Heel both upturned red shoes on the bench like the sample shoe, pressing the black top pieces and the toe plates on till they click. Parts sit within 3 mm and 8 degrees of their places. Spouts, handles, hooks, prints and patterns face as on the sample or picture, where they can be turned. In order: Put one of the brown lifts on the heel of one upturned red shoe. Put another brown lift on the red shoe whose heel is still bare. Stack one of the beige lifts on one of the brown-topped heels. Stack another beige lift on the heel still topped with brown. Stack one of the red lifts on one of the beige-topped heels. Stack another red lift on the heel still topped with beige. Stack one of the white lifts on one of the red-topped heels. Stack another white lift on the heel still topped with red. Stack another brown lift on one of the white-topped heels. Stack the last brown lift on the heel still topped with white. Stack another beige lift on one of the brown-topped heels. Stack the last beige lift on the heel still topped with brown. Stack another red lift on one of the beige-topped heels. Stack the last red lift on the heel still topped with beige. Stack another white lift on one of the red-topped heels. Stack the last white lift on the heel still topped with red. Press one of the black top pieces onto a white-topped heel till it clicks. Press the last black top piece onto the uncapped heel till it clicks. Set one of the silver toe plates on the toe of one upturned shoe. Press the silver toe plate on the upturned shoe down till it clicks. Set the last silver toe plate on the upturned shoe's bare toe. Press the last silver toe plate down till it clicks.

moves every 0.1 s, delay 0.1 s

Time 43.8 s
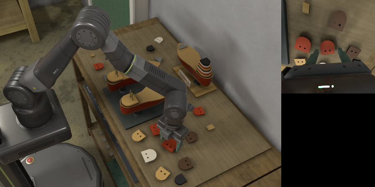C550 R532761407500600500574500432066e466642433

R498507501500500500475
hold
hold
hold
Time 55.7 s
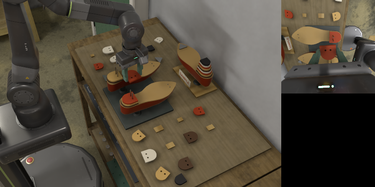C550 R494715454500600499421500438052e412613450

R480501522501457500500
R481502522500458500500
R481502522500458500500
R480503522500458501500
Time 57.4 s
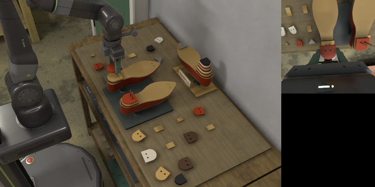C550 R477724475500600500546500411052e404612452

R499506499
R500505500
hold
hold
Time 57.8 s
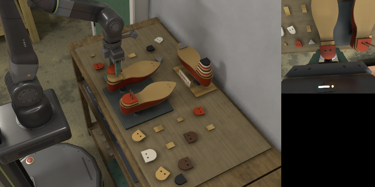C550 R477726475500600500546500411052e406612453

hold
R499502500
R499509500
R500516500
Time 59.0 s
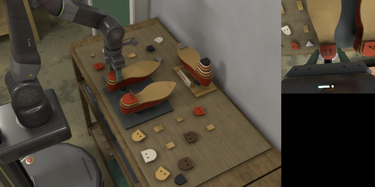C550 R476735475500600500546500411063e411613456

hold
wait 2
R500497500
R500488500
R499477501
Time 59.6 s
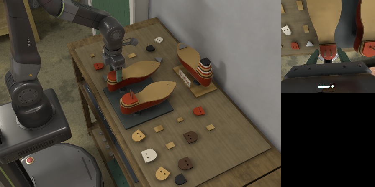C550 R477735475500600500546500411063e411613456

R498464503
R497461510500501500500
R495470521
R494485532500501500500
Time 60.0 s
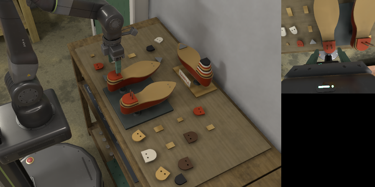C550 R476722477500600500545500411063e403612452

R492500542500502500500
R491509548
R490514549500502500500
R490517549501502500500
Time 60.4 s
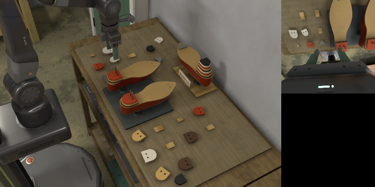C550 R473720494500600500543499410063e404612456

R490519548501502500500
R491520547501502500500
R491521547501502500500
R491522547501502500500
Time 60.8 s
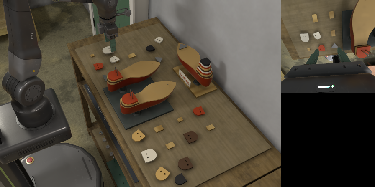C550 R469727515500600499540499409063e410615468

R491524545501502500500
R491526544501502500500
R491529541
R492532536500501500500
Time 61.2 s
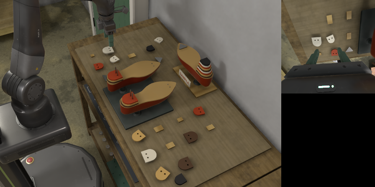C550 R465738535500600500538500407063e414621483

R494537527500501500500
R497536517501501500500
R499527507
R500516501
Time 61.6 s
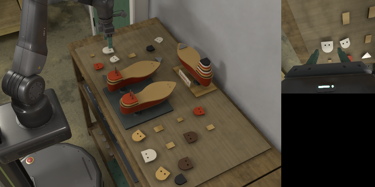C550 R462753547500600499536499407063e418629498

hold
R499501498
hold
hold
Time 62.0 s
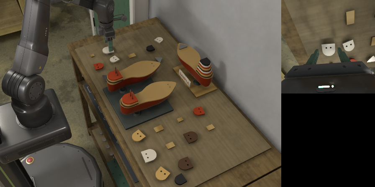C550 R462758548500600500536500407063e420631501

R500499499
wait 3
R500506498
R500515498
R500516498
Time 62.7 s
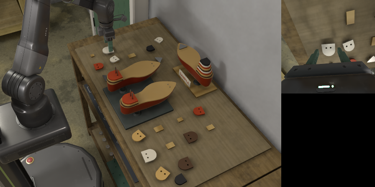C550 R462759548500600500536500407063e420632501

R499510498500501500475
R499504498
hold
hold
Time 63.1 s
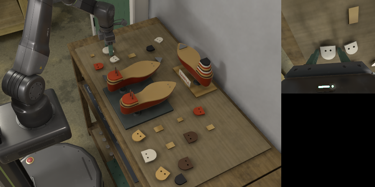C550 R462764548500600500535500406063e421634504

hold
hold
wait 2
R500490499
R500478497
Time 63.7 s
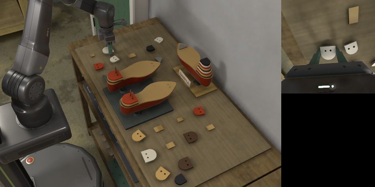C550 R462764548500600500535500406049e421634504

R502463488500499500500
R504453477
R506452464500498500500
R508457455500498500500
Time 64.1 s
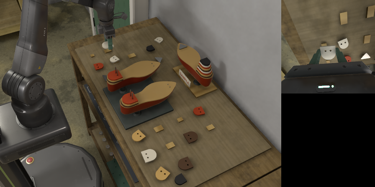C550 R463750543500600500536500407049e418626494

R510462449500498500500
R510466446499498500500
R510469444499498500500
R511471443499498500500
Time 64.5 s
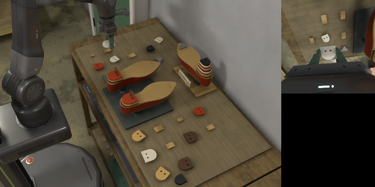C550 R467733522500600500539500408049e412617474

R512473442500497500500
R512475442500497500500
R511481441499498500500
R511487442499498500500
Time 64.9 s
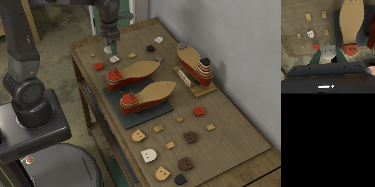C550 R472721498500600501543501410049e405613457

R510497451499498500500
R508506463499498500500
R505513480
R502515492
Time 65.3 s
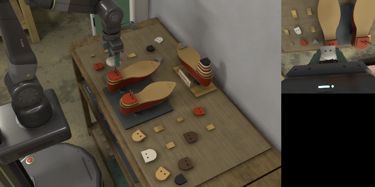C550 R476719477500600501545501411049e402612451

R500510498
R500504500
hold
hold
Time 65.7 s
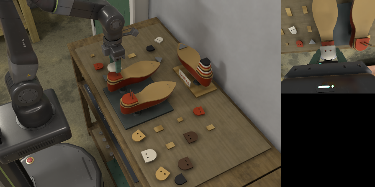C550 R477723475500600500545500411049e404612452

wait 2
R500501500
R500504500
R499505500
R499505500
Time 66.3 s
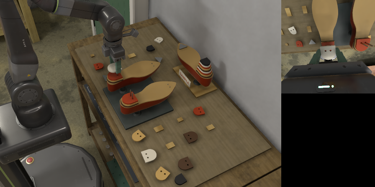C550 R477725475500600500545500411049e405612453

R500505500
hold
hold
R499499499
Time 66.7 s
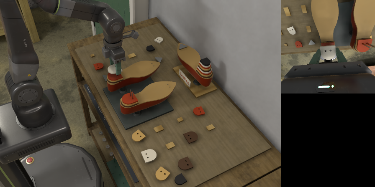C550 R477726475500600500545500411049e406612453

hold
hold
hold
R500504500
R500510500
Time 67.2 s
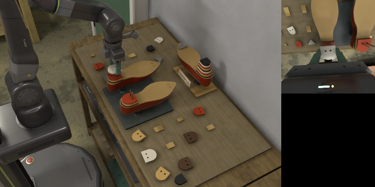C550 R477726475500600500545500411049e406612453

R500514500
R499515500
R499512500
R499507500500500500511
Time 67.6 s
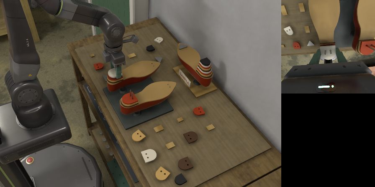C550 R477732475500600500545500411049e409613455

R500503500
hold
hold
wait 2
R499497500
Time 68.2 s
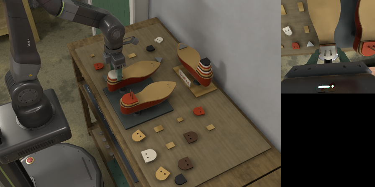C550 R477734475500600500545500411060e411613456

R499488499
R500477498
R502464494
R505460487500500500504
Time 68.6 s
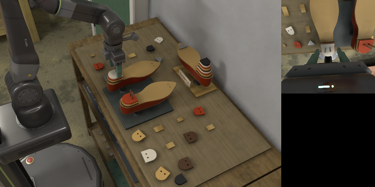C550 R477727475500600500545500411060e408613454

R510469473500501500500
R516483461500502500500
R520493454
R520499451499502500500
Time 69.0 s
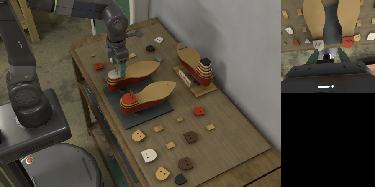C550 R483715462500600501544501410064e402612449

R520502449499502500500
R521504449499502500500
R521505449
R521507450499502500500
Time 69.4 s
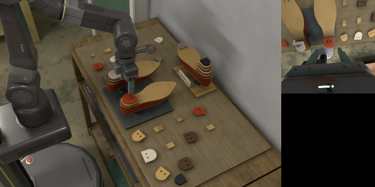C550 R492716440500600500541501409064e410613447

R520511450
R520515451500502499500
R519520453
R518525455499501500500
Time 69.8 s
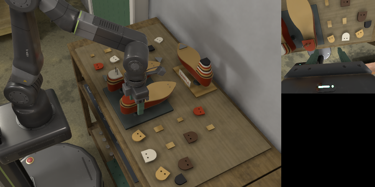C550 R500721419500600501539501408064e422615443

R517531458499501500500
R515535462499502500500
R513540467
R511544474499501499500
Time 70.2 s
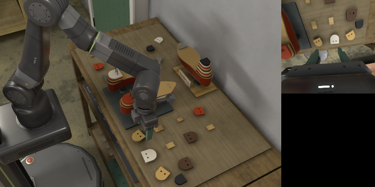C550 R508735402499600500537501407064e438622435

R507546483
R503543491
R500532497
R499519499
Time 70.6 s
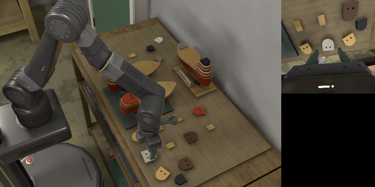C550 R511754395500600500537500407064e451631428

R499508500
hold
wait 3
R498502501
R498510501
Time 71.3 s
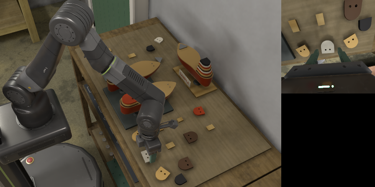C550 R511757395500600500537500407064e454633427

R498516501
R499514501
R499507501500500500474
R499502501
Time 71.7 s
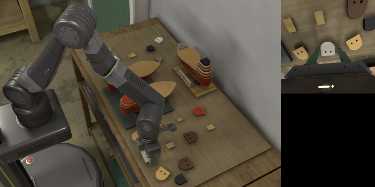C550 R511763395500600500537500407064e457635427

hold
hold
hold
hold
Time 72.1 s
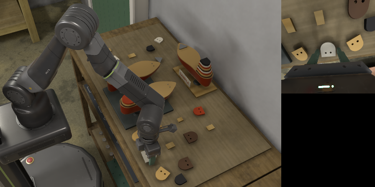C550 R511764395500600500537500407049e458636427

hold
hold
R499490500
R498479501500501500500
R497465505500508500500
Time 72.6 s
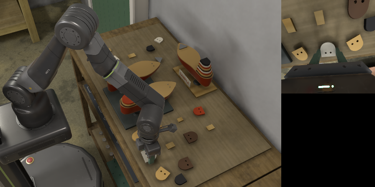C550 R511762395500600500537500407049e457635427

R496455510500516500500
R494453515500526500500
R492458520500535500500
R491466522500539500500
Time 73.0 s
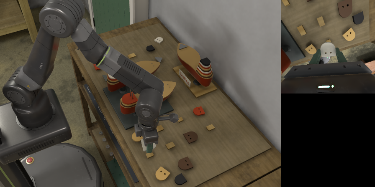C550 R509745399500600500514500401049e446627431

R491471523500540500500
R491474522501541500500
R491477522501541500500
R491479522500541500500
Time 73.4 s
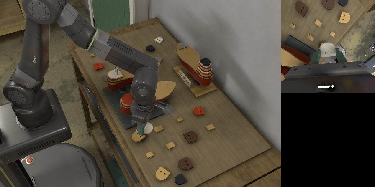C550 R506732408500600500456500410049e435621437

R491480523500540500500
R491481523500540500500
R492483523500541500500
R492486523501541500500
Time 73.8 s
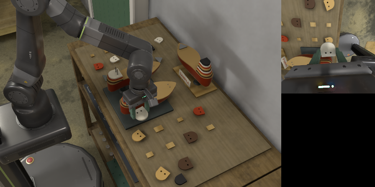C550 R502723418500600500413500451049e426617441

R491488522501541500500
R491490522500541500500
R491492523500541500500
R491495523500541500500
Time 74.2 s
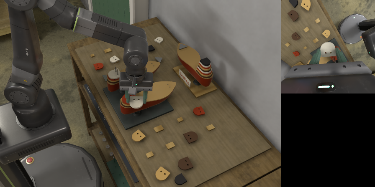C550 R499718427500600500400500510049e420615444

R491497522500540500500
R492500522500540500500
R492502521500539500500
R493506518500533500500
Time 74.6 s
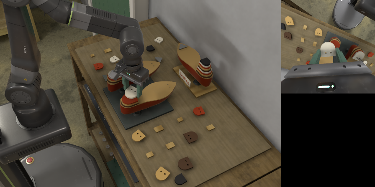C550 R495717437500600500423500564049e415614447

R494509514500526500500
R497513508501515500500
R498513503501506499500
R499508501
